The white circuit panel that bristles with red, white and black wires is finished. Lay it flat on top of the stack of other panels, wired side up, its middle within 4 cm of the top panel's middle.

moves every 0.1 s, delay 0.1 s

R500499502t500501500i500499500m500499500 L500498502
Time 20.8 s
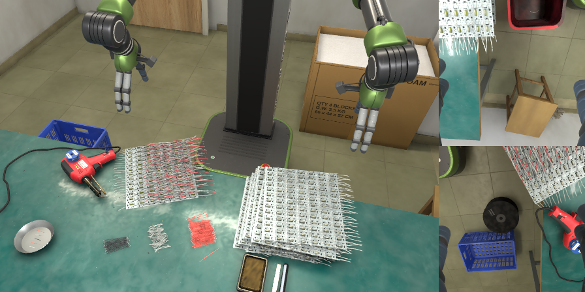C545 R438651457500600500474500403126t500425646i512574647m488574647e456564518 L587651419500600500526500597126t500575645i512426647m488426647e581560482

R501500501499500501500t500509500i500491500m500491500 L504499502500499500500
R502501500498500503500t500512500i500488500m500488500 L510499502500498500500
R505503497495501507500t500511500i500489500m500489500 L522499503499495500500
R509504495492501510500t500510499i500490499m500490499 L535499504498492500500
R513505495489502514500t500511500i500489500m500489500 L548499506498489500500
R517505495486502516500t500511500i500489500m500489500 L557500507498488500500
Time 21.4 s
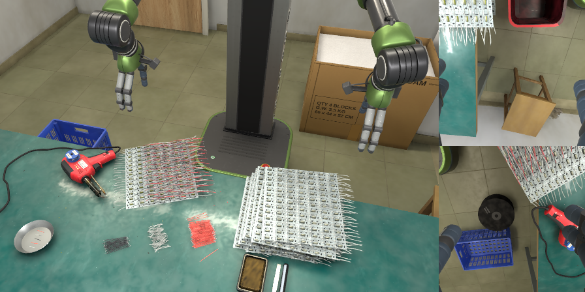C545 R438652456494600496474494404103t500439646i512559647m488559647e459567521 L593651420500600500521500598126t500575645i512426647m488426647e584560482

R519504496485503518500t500512500i500488500m500488500 L562500509498487500500
R520502497483503518500t500511500i500489500m500489500 L563500512498486499500
R521500499482503517500t500511500i500489500m500489500 L560499514498486499500
R522498502481502516500t500511500i500489500m500489500 L555499516498487499500
R523495504481502515500t500507499i500494499m500494499 L545499515498490499500
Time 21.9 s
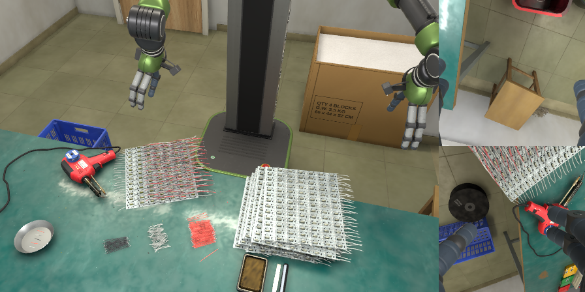C545 R446653453470592476475468409070t500456646i512543647m488543647e468576534 L617651423500600497503503600126t500575645i512426647m488426647e597560484

R523492506480502515500t500503500i500497500m500497500 L533499512499493499500
R524489508480502514500t500506499i500495499m500495499 L520499508499495499500
R524488511479502513500t500515497i500488498m500488498
R525485513478501511500t500505500i500496500m500496500
R525483515478500510500t500496501i500502501m500502501
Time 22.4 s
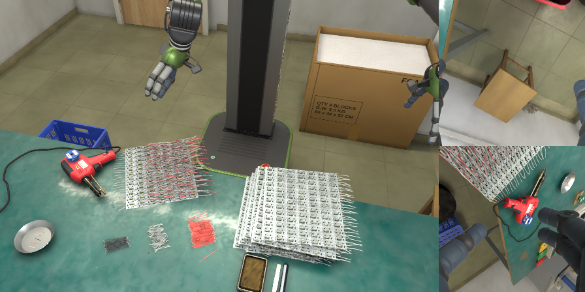C545 R455650455451574454482440422047t500468645i512532646m488532646e475583552 L631652427501600495492505600126t500575645i512426647m488426647e603559486

R525480517477499510500 L499498502
R525478519477499509500
R526476522476498508500i500502500m500502500
R526475523476497506500
R525473525476496505500
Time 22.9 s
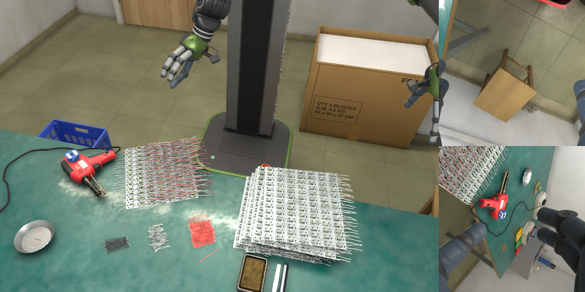C545 R465641461443549434492417446052t500464646i512534647m488534647e475585571 L631652427502600495492505600126t500575645i512426647m488426647e603560486

R524471526476495504500
R524469528476494503500
R524468529476493502500
R522469529477493501500
R519470528479492500500
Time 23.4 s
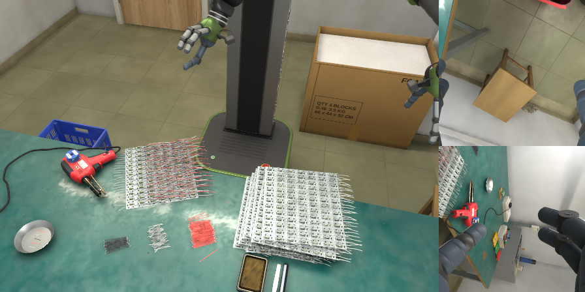C545 R476629471446520418499403476053t500464646i512535647m488535647e467584588 L631652427502600495492505600126t500575645i512426647m488426647e603560486

R515475523483493500500
R511481518487494500500
R507488511
R503494506496498500500
hold
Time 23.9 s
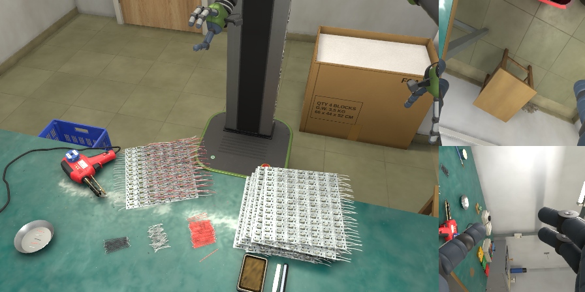C545 R483619479453501412500400499053t500464646i512535647m488535647e458582596 L631651427502600495492505600126t500575645i512426647m488426647e603559486

hold
hold
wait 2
R499499502 L499498502
R498499503 L499497503
hold
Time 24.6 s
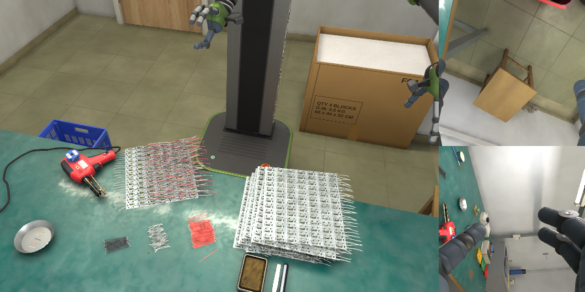C545 R483618480454500411500400500053t500464646i512535647m488535647e457582596 L631651427502600495492505600126t500575645i512426647m488426647e603560486

hold
hold
L499499501
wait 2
R500501501 L499501501
R500505501e501506499 L499504502e500504499
R500510501e501511499 L499509502e500510499
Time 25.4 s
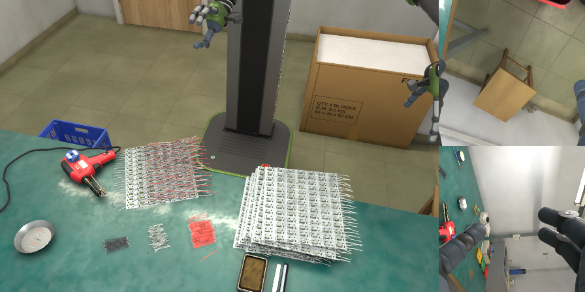C545 R483618480454500411500400500053t500464646i512535647m488535647e457582597 L631651427502600495492505600126t500575645i512426647m488426647e603560487

R499515501e501517500 L499514502e500517500
R499520501e500522500 L500519501e500521499
R499524502e500525500 L500524501e500523498
R499529502e501527499 L500528501e501523496
R499532502e501527499 L499531501e502521494
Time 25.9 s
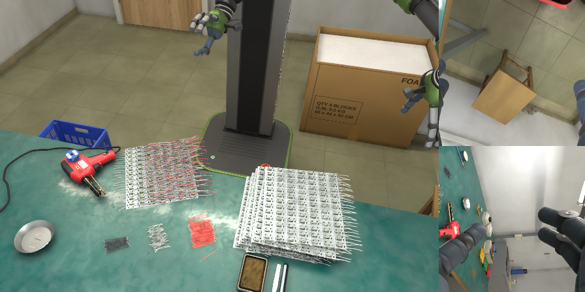C545 R483625480454500411500400500053t500464646i512535647m488535647e457588597 L631658427502600495492505600126t500575645i512426647m488426647e603567487

R499530501e501527499 L499529501e501522496
R500529501e501527499 L499528502e501523496
R500525501e501527499 L499524501e500526499
R500525501e501527499 L499524501e500526499
R499526501e501527500 L499525501e500526499
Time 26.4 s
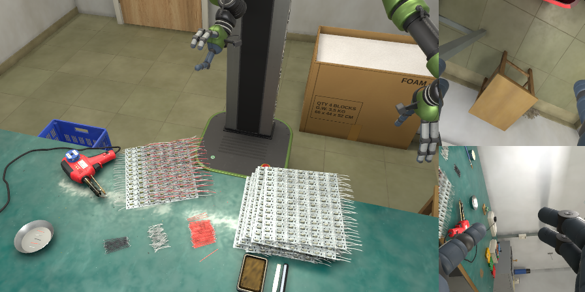C545 R483637480454500411500400500053t500464646i512535647m488535647e457599596 L631670427502600495492505600126t500575645i512426647m488426647e604576485

R499526501e500527500 L499525502e500526499
R499527502e501527500 L500526501e501524498
R499526502e500527500 L500525501e500526499
R499525502e500527500 L500525501e500527499
R499526501e501528500 L499526502e500527499
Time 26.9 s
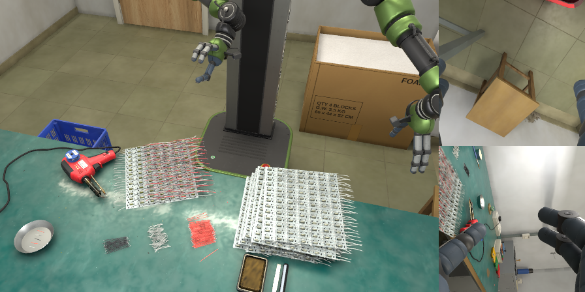C545 R483648480454500411500400500053t500464646i512535647m488535647e457610596 L631681427502600495492505600126t500575645i512426647m488426647e604587485

R499526501e501527499 L499526502e500526499
R500527501e501527499 L499525501e500525499
R500526501e501527499 L499524501e500526499
R500525501e501527499 L499524501e500526499
R499525501e500527500 L499524501e500526499
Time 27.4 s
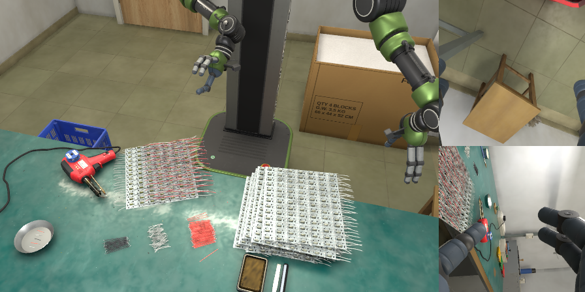C545 R483659480454500411501400500053t500464646i512535647m488535647e457621596 L631692427502600495492505600126t500575645i512426647m488426647e604598485

R499526501e501527500 L500526501e501525498
R499526501e500527500 L500525501e500526499
R499527501e501527499 L500526501e501525498
R500526501e500527500 L499525501e500526500
R500526501e500527500 L499525501e500526499
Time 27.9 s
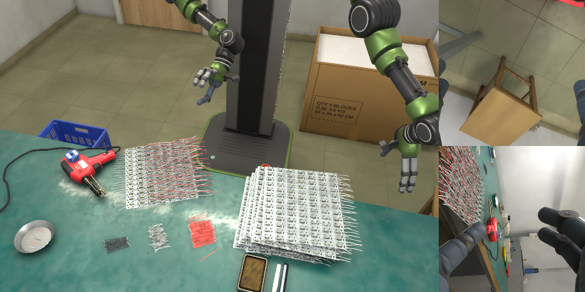C545 R483670480454500411501400500053t500464646i512535647m488535647e457632596 L631703427502600495492505600126t500575645i512426647m488426647e604609485

R500526501e500527500 L499525501e500526499
R499526501e500527500 L500525501e500526499
R499526501e500527500 L500526502e500526499
R499525501e500527500 L500525501e500527500
R500526501e500527500 L499526501e500527499
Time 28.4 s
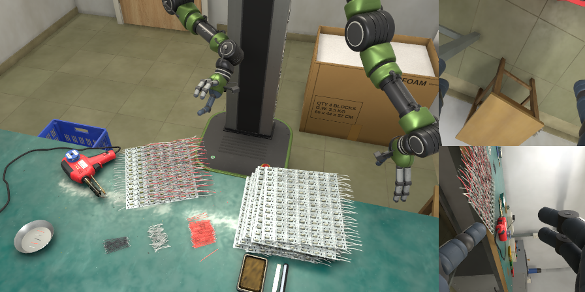C545 R483681480454500411501400500053t500464646i512535647m488535647e457643596 L631714427502600495492505600126t500575645i512426647m488426647e604620485

R500526501e500528500 L499525501e500527499
R500527501e500527500 L499525501e500527499
R499526501e500527500 L499524501e500527500
R499523501e500527500 L500523501e499528501
R499519501e499526501 L500519501e498531504
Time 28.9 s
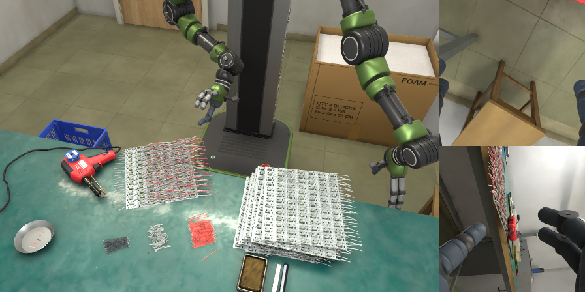C545 R483692480454500411500400500053t500464646i512535647m488535647e457654596 L631725427502600495492505600126t500575645i512426647m488426647e604631486

R499515501e500521501 L500514501e499524503
R500510501e500514500 L499509502e499516502
R500505501
hold
hold
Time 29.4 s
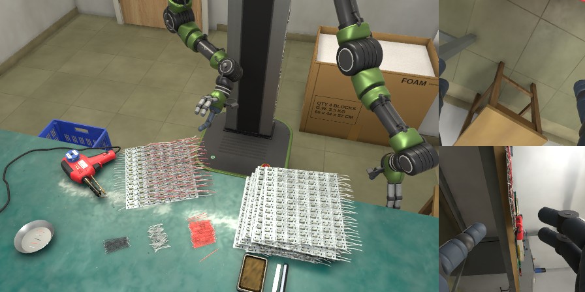C545 R483698480454500411501400500053t500464646i512535647m488535647e457662597 L631731427502600495492505600126t500575645i512426647m488426647e603640487

R497500496t500502500i500498500m500498500
R494500489t500510500i500490500m500490500
R488500477500501499500t500512500i500488500m500488500
R484501467t500505500i500496500m500496500
R479501458t500508498i500494499m500494499
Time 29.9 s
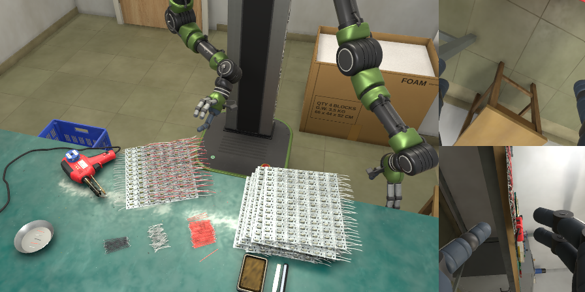C545 R481698477454500411500400500039t500472646i512528647m488528647e459662596 L631731428502600495492505600126t500575645i512426647m488426647e603640487

R476500453t500504500i500497500m500497500
R475500453t500508498i500494499m500494499
R476499456t500516494i500487496m500487496
R481499466t500502500i500498500m500498500
R486499476t500495502i500502501m500502501
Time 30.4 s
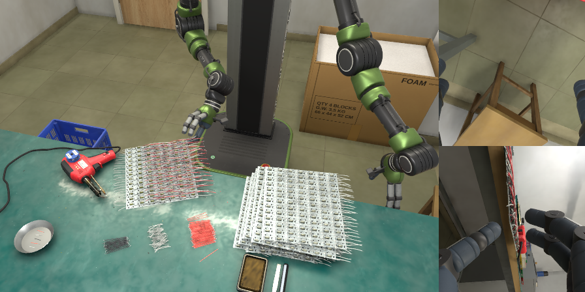C545 R472698458453500412500400500020t500483643i512520645m488520645e469665588 L631731427502600495492505600126t500575645i512426647m488426647e603640487

R492500487
hold
R498500499
hold
hold
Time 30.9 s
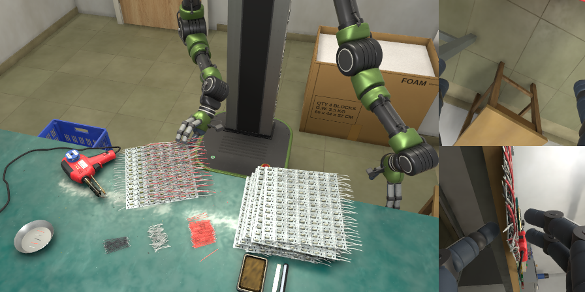C545 R469698452453500412500400500026t500478645i512521646m488521646e471665583 L631731427502600495492505600126t500575645i512426647m488426647e603641487

hold
Rt500504500i500496500m500496500
hold
Rt500504500i500496500m500496500
Rt500504500i500496500m500496500
Rt500504500i500496500m500496500
Rt500504500i500496500m500496500
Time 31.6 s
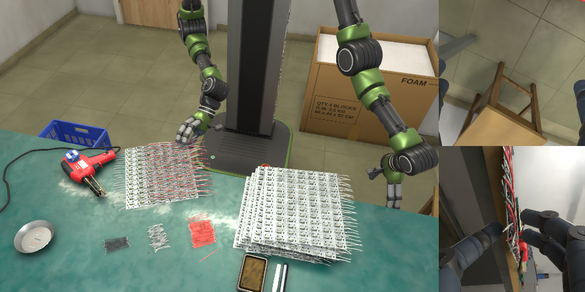C545 R469698452453500412500400500016t500483645i512516646m488516646e471665583 L631731427502600495492505600126t500575645i512426647m488426647e603640487

Rt500504500i500496500m500496500
Rt500504500i500496500m500496500
Rt500504500i500496500m500496500
Rt500504500i500496500m500496500
Rt500501500i500499500m500499500
Rt500509496i500493497m500493497
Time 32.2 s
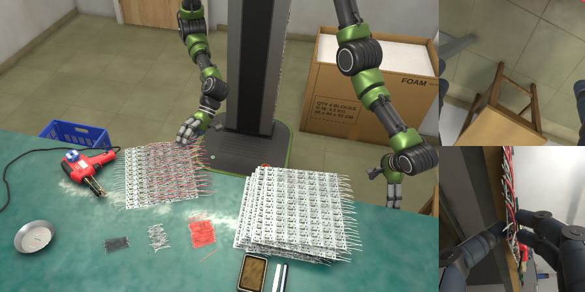C545 R469698452453500412500400500005t500489646i512511647m488511647e471665583 L631731427502600495492505600126t500575645i512426647m488426647e603640487

Rt500518490i500486493m500486493
Rt500524485i500481490m500480490
R500497501499500500500t500523486i500482491m500481491
R501494501497500501500
R502487502493500503500t500522487
R503479502489500506500
R505471502485500508500
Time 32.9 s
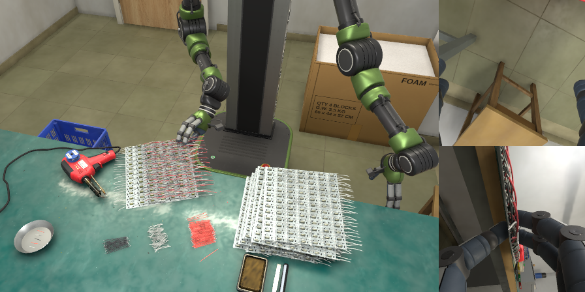C545 R469696452453495412502400504001t500491644i512509645m488510646e471665583 L631731427502600495492505600126t500575645i512426647m488426647e603640487

R506464502482500509500
R507462502481500510500
R506463502482500510500t500520489i500479490
R505469501484499509500t500518491m500479489
R504476501488499507500
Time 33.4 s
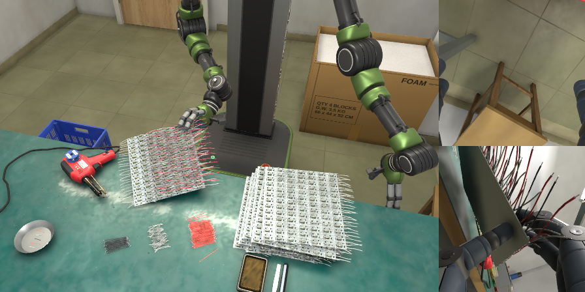C545 R471681452455469416514405527000t500494642i512512647m488512647e470665584 L631731427502600495492505600126t500575645i512426647m488426647e603641487

R502484501492500504500t500517492i500477488m500477488
R501491501495500502500
hold
hold
hold
